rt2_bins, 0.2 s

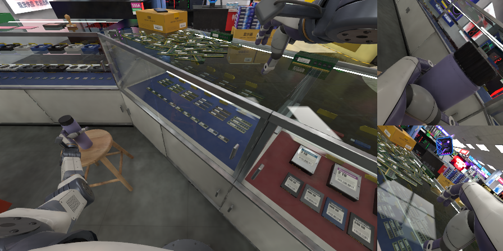R 539 -90 1052, 50 9 -86, 85 14 50, 74, tips 15 2 124, 23 91 125, 6 92 125, -10 40 66, -21 39 60. L 552 773 586, 99 9 -7, 9 -100 -1, 93, tips 15 8 124, 21 -100 125, 4 -100 125, -13 -100 121, -27 -100 105. Head 12 45. Camera 130 17 1175, 69 15 -71, 21 -98 0

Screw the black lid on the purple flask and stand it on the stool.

0 128 128 128 128 128 128 58 128 128 128 128 128 128 128 128 128 128 128 128 128 128 128 116 127 129 128 128 128 10 128 128 128 128 128 128 128 128 128 128 128 128 128 128 128 128 128
